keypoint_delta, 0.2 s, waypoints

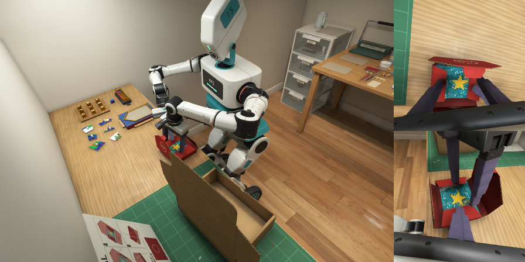R -181 789 843, 19 76 -62, -95 0 -30, 0. L -164 774 779, -15 98 11, -79 -19 59, 90. Base. Camera 1683, -4 66 75, 100 7 0

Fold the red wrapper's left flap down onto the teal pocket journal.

R500503500499502501499502501 L486512510518517486528491479
